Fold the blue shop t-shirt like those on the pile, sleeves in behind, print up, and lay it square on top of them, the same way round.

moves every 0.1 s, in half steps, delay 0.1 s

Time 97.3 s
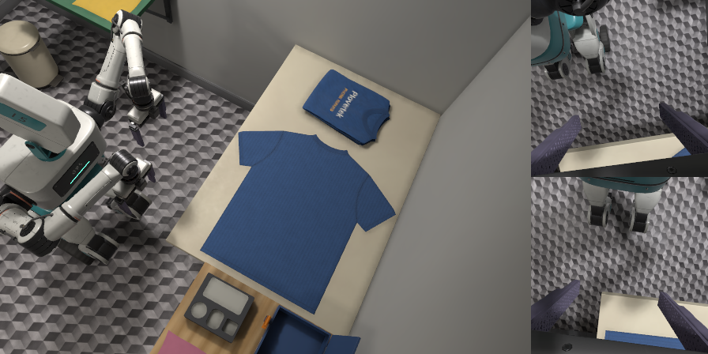C565 R422847389500600500547500588128e371791334 L425843452500600500547500588128e402788523

hold
L512494503
L531486510497498497500
L547480513496496494500
L552476515497496492500
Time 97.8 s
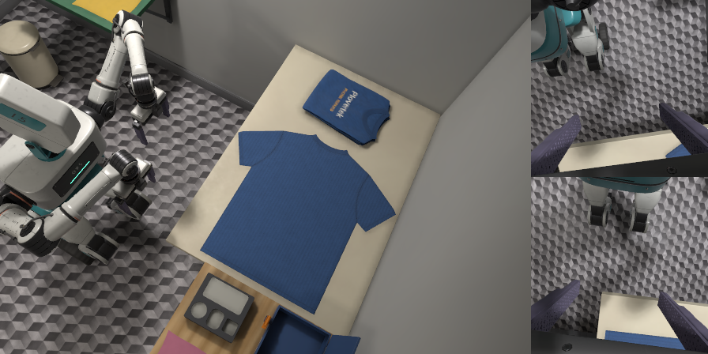C565 R422847389500600500547500588128e371791334 L430841454502600498546501589128e403789524

L558474518497496492500
L564470518498496490500
L568468520498496490500
L572468520498496490500
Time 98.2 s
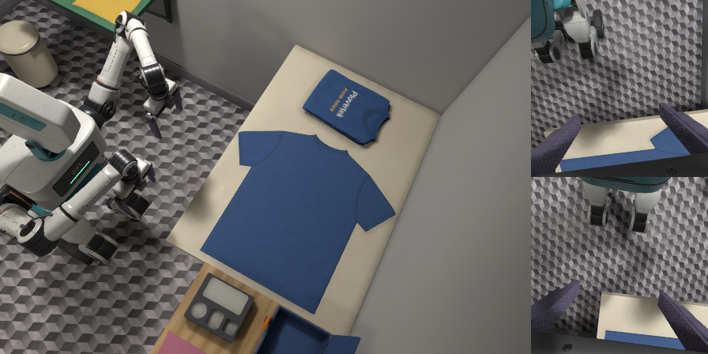C565 R422847389500600500547500588128e371791334 L444834458509600496543500590128e405790524

L576466522496496489500
L578464523496496489500
L580464523496494489500
L581462524497494488500
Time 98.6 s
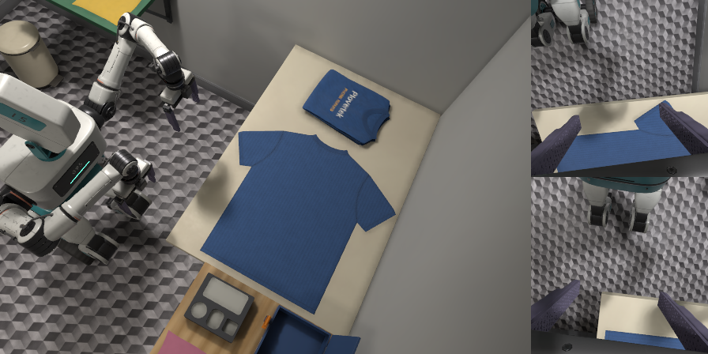C565 R422847389500600500547500588128e371791334 L461827463515599493540500592128e407789522

L580462523497494488500
L578462523495496487500
L578464523494496489500
L578466523496494489500
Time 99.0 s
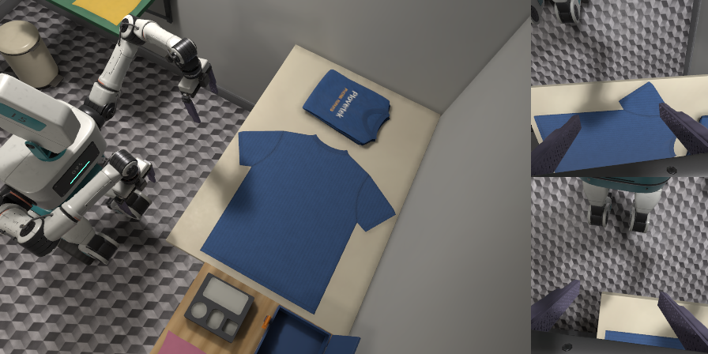C565 R422847389500600500547500588128e371791334 L478818469524597490537500593128e411787518

L574466521498494490500
L569466518498496490500
L564470518496496489500
L561472517496496489500
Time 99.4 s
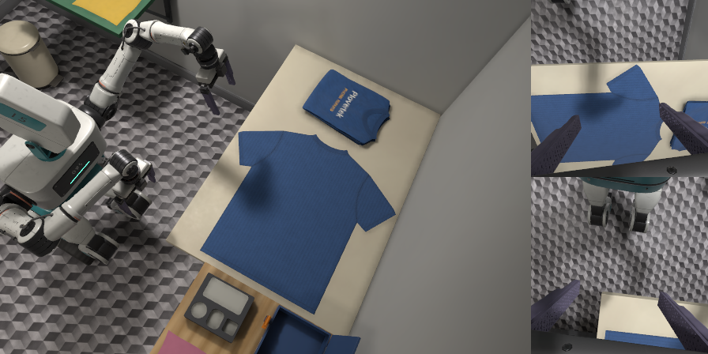C565 R422847388500600500547500588128e371791334 L493811473530595489534500594128e415785511

L551476514498496490500e528506478
L538480509e539524487
L532486508500498496500e551540490
L524492509498498495500e542534495
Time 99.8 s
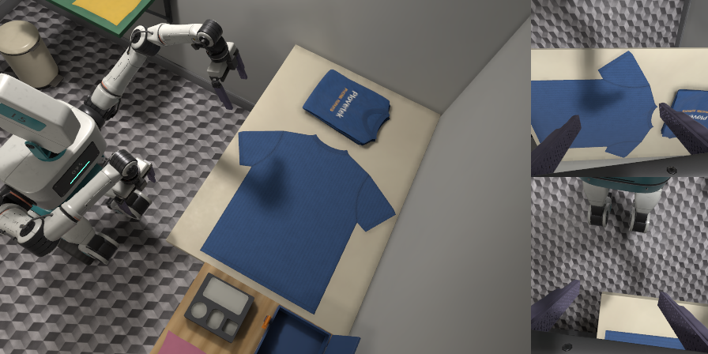C565 R422847389500600500547500588128e371791334 L502807475535593489532500595128e424789507

L512498508499498497500e518520499
hold
hold
hold
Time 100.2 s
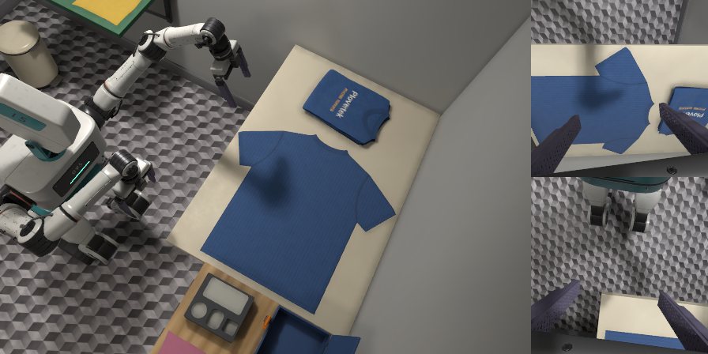C565 R422847388500600500547500588128e371791334 L504806477536593489531500595128e426792506

R500502487500506500500
R497504472500514500500
R498504466500518500500
R496504465500518500500
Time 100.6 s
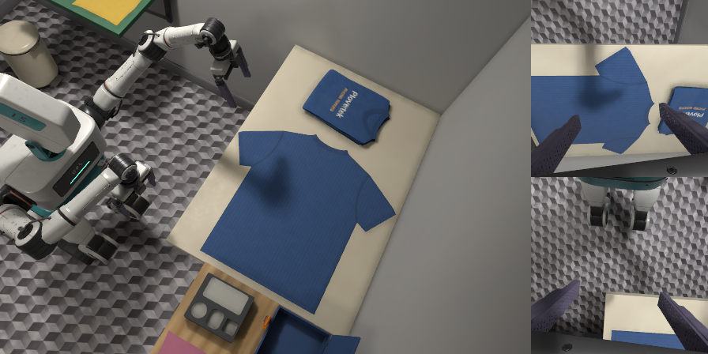C565 R422847384500600500555500584128e370791331 L504806476536593489531500595128e426792506

R497504463500520500500
R497504459500522500500
R497506454500522500500
R497506454500522500500
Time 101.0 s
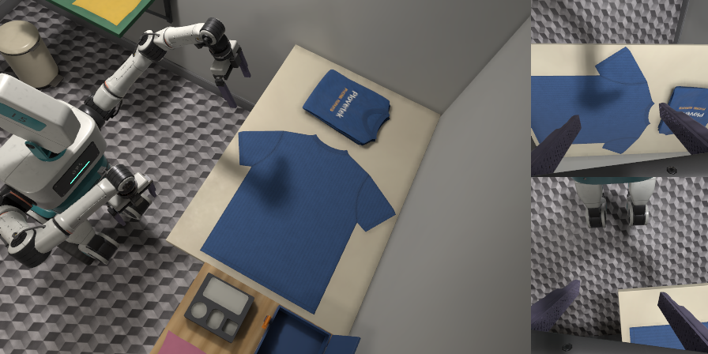C565 R421848375500600500567499574128e366792325 L504806476536593488531500595128e426792506

R497506454500524500500
R496506452499526502500e477498478
R496506447499526502500
R496504447500526500500
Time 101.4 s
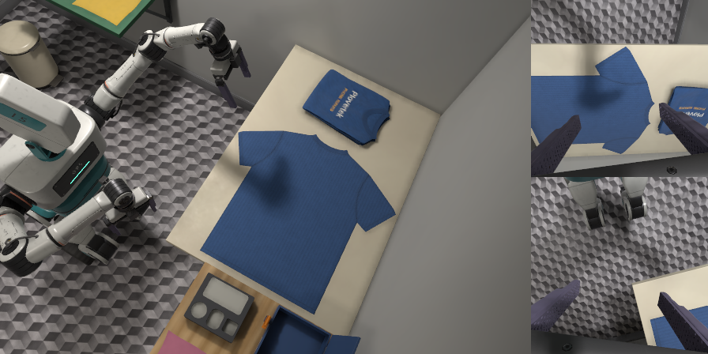C565 R420850364500600500580500560128e361792319 L504806476536593488531500595128e426792506

R496506446500528500500
R496506446500530500500
R495506445498530499500
R495506443498528499500
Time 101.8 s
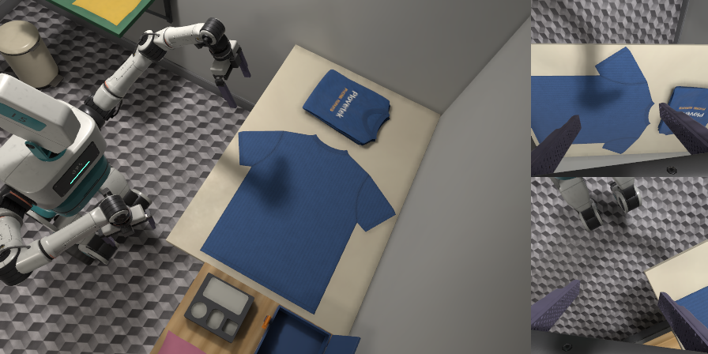C565 R420851352500600501591499541128e356794313 L504806476536593488531500595128e426792507

R496506441499528502500e477502483
R496508441499530502500
R497506444500530500500
R495506445500530500500
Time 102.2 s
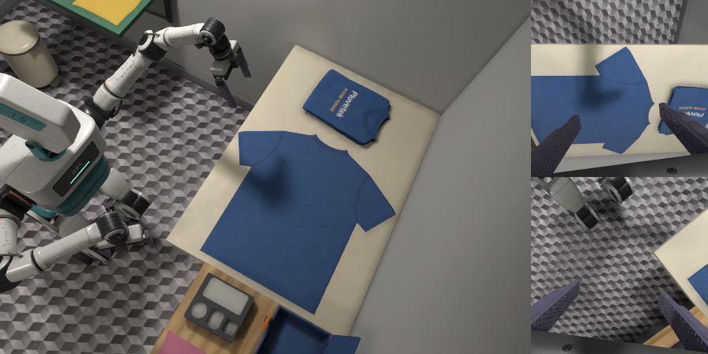C565 R419852340500600500598500520128e351795309 L504806476536593488531500595128e426792507

R495508445500528500500
R497506444498528499500
R496506446498528499500
R496506447500528500500
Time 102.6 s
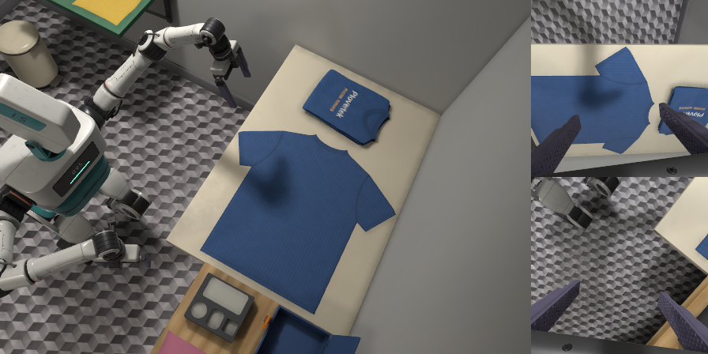C565 R418854328500600500600500498128e347797305 L504806476536593488531500595128e426792507

R496506447500526500500
R497506450499526502500e487500494
R496506452499524502500
R497504454498524499500
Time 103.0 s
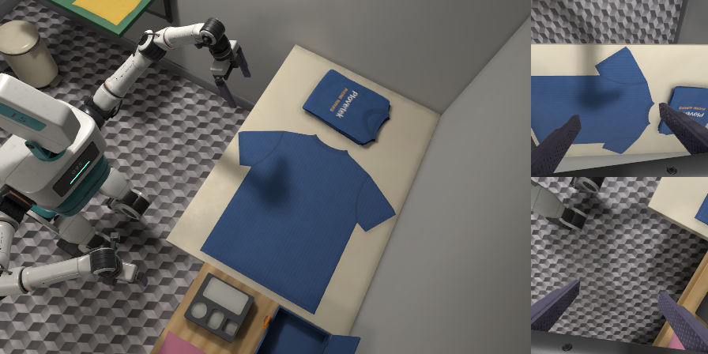C565 R417855316500600500598500479128e344798303 L504806476536593488531500595128e426792507

R498506457498522499500
R498506457500522500500
R496504461500520500500
R497504463500518500500
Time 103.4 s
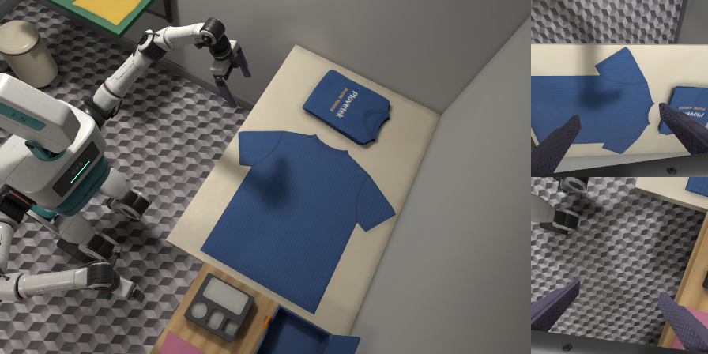C565 R417856307500600500593500463128e342800302 L504806476536593488531500595128e426792507

R498504466500518500500
R498504471500516500500
R499502482
R498500495498502499500
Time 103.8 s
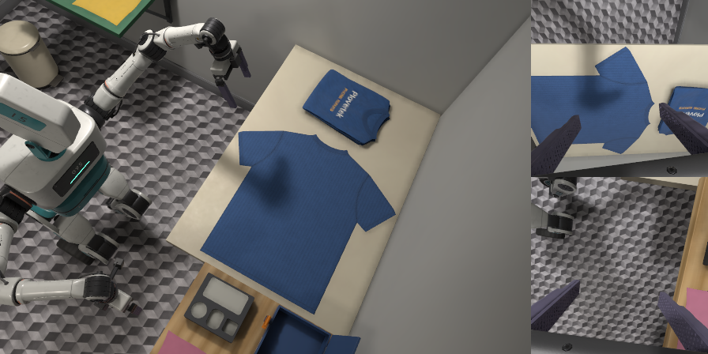C565 R416857301500600501588500453128e342801301 L504806476536593489531500595128e426792507

R500500500
hold
hold
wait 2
L498500504497498501500
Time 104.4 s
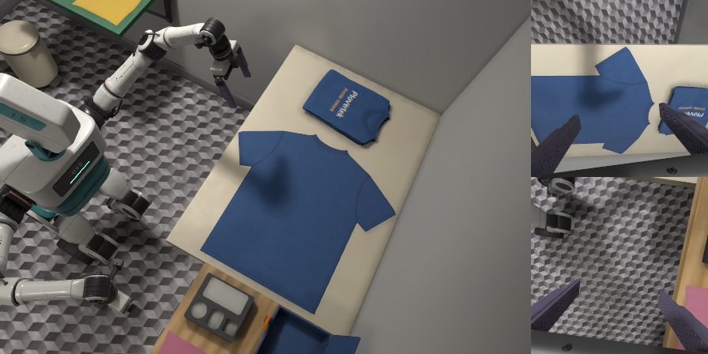C565 R416857301500600500588500453128e342801301 L504806476536593489531500595128e426792507

L498498510497496501500
L496498518496494500500
L495496524496490500500
L495496531494488499500e485500517
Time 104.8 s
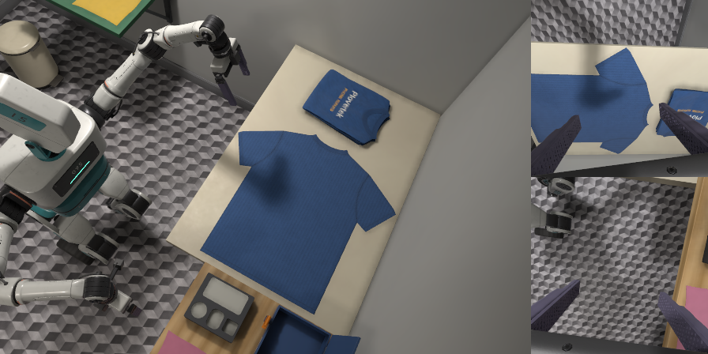C565 R416857301500600500588500453128e342801301 L503806480536592487526503596128e425792509

L493498534492486498500e482502525
L490498542491482500500e481504527
L487500547488480501500e480506528
L486504551486480502500e478510534
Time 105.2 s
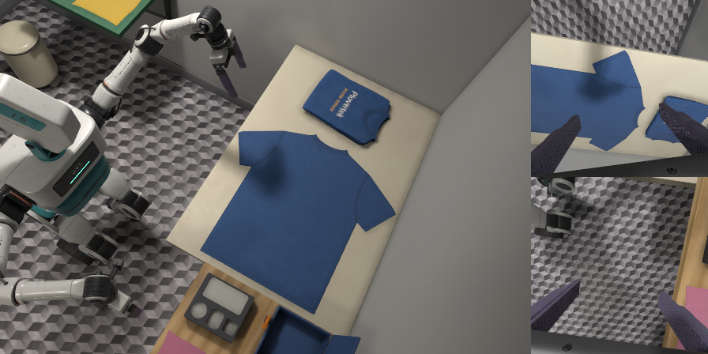C565 R416857301500600500588500453128e342801301 L501805489538591486514510599128e421793514

L487508553483478503500e477514536
L484512554482476505500e476516537
L482516553480474504500e475520539
L482522553478474505500e474524541
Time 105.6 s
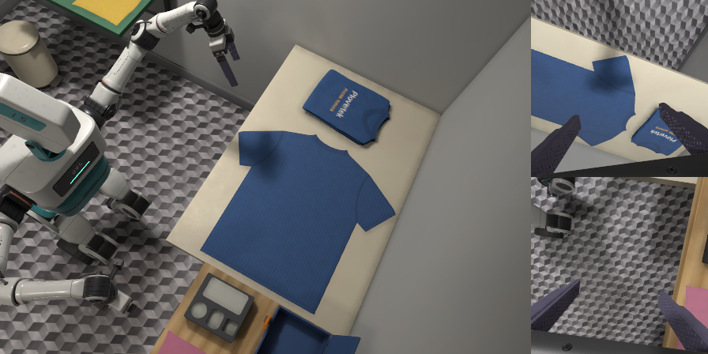C565 R416857301500600500588500453128e342801301 L497808500539590480496524597128e415797523

L483530552476474509500e478530538
L484536545473474510500e482536538
L482542538473476512500e481540537
L482548529472478513500e481544536
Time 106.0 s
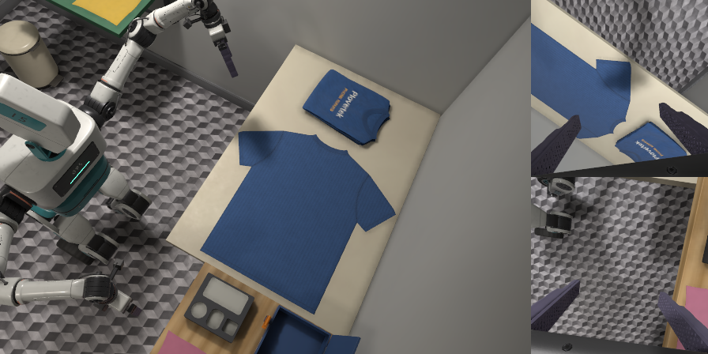C565 R416857301500600500588500453128e342801301 L493816510538587469476541588128e410805532

L485552519469478514500e485546533
L488558508469480519500e493552525
L491562496468482521500e499556522
L493564481470484522500e501556518
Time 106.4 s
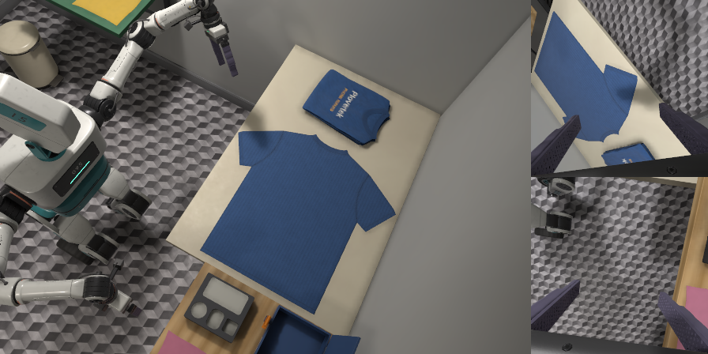C565 R416857301500600500588500453128e342801301 L491828512533583454457556571128e408817538

L495562469472486522500e508556512
L495562454475490526500e515554505
L495558438477494527500e521554498
L494554427479496528500e526552496
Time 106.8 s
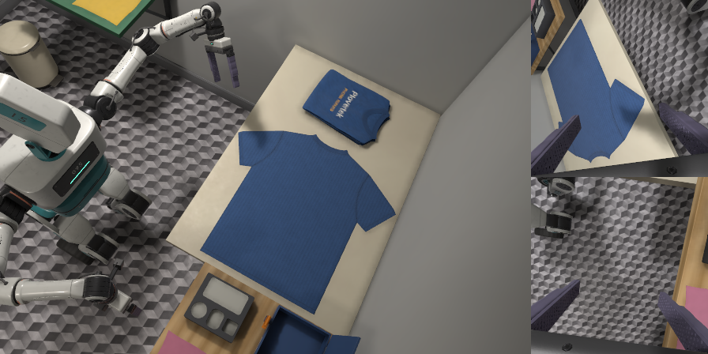C565 R416857301500600500588500453128e342801301 L490841502522577440441559555128e411829539

L491546414480500528500e530548487
L490536403483504527500e538544480
Re500500500 L487530395487506527500e540536475
L483518389491508524500e545528470
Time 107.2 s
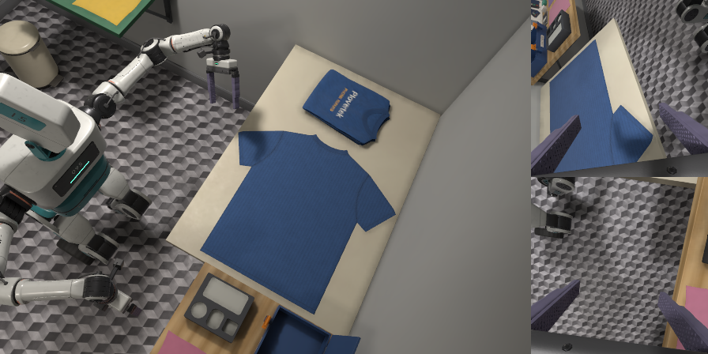C565 R416857301500600500588500453128e342801301 L488850482506572431430553548128e418838535

L476504379494510523500e549520465
L471500381498510523500e548508463
L466494387502510519500e544498461
Re497496501 L460488391508512517500e544488456
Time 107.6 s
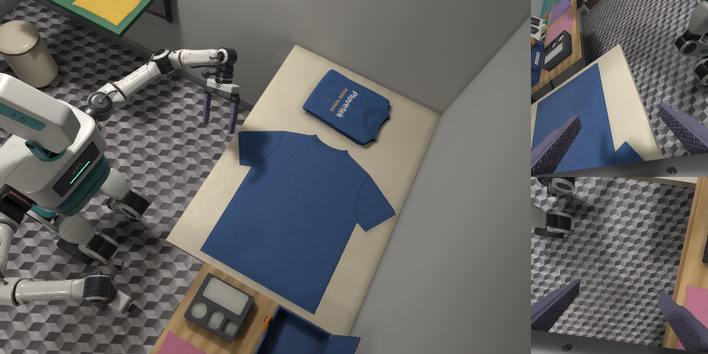C565 R416857301500600500588500453128e342801301 L482850457489571430426541553128e429841527

Re499500502 L455486398510512516500e542480456
Re499502502 L450482407514510513500e538474456
L449482415516508508500e533466456
L445482424519508507500e526458459
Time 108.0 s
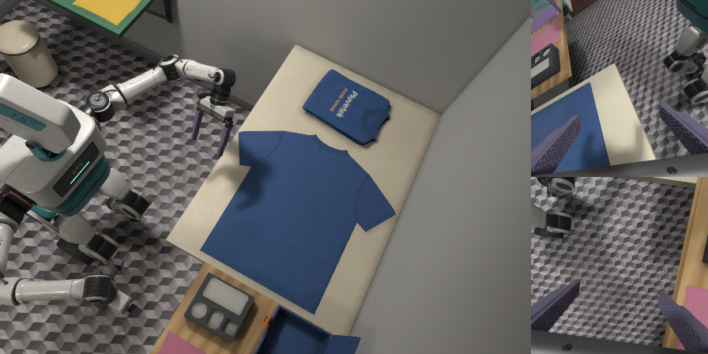C565 R416857301500600500588500453128e342800301 L471847436477576440427527563128e438835517

L446486436522506504500e520450461
L448488445524502500500e515448463
L450490455524500500500e513448462
L454492466525498498500e508448464
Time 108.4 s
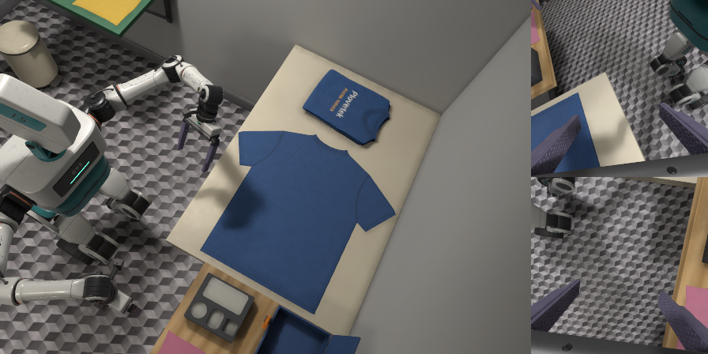C565 R416857301500600500588500453128e342800301 L460844423474585455428514568128e442824508

L460494473525496494500e502444468
L463496481526494492500e495442473
L467498489526492492500e489442475
L474498495523490493500e486444478
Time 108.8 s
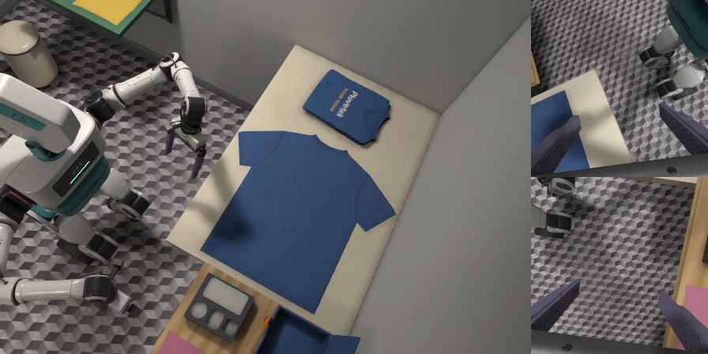C565 R416857301500600500588500453128e342801301 L452843419480594472425504567128e441811501

L478498499521488492500e484448482
L483498503520488489500e483452485
L486498507518488489500e482458487
L490498508516486490500e479460488
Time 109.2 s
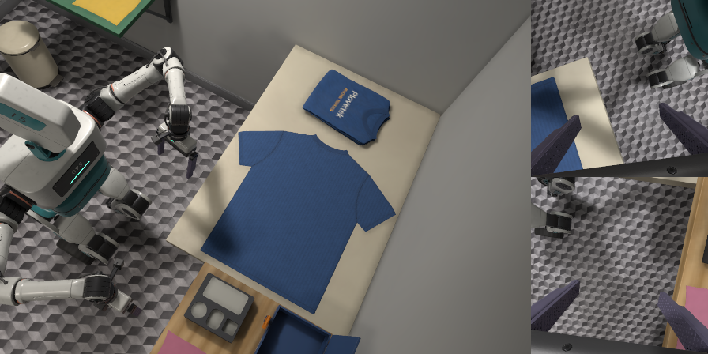C565 R416857301500600500588500453128e342800301 L448843419489598486420500560128e437800498

L491498509515488491500e480464491
L493498510512488492500e482468492
L495498511512490492500e484472492
L497498512510492493500e484476492
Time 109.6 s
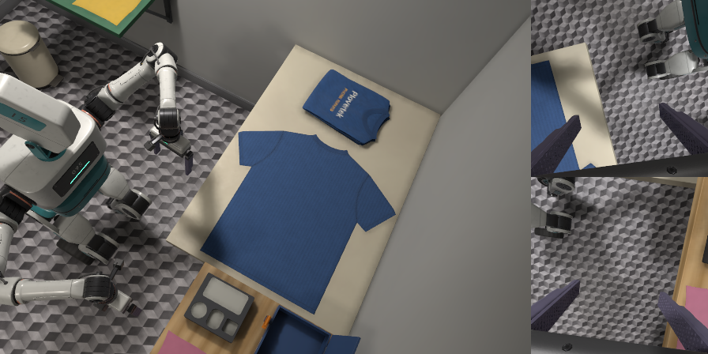C565 R416857301500600500588500453128e342800301 L446842421496600495414499552128e433793496

L498498508507492494500e486482496
L499498506506494496500e490486498
L500498504503496497500
hold
